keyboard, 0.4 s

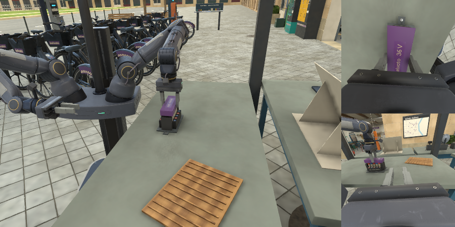R -388 355 767, 99 4 -13, -13 0 -99, 25. L -17 424 931, 1 100 4, -97 0 22, 56. Base. Camera 529, -2 45 89, 100 4 0

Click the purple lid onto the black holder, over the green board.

L> d1 f4 w3 k1 x12
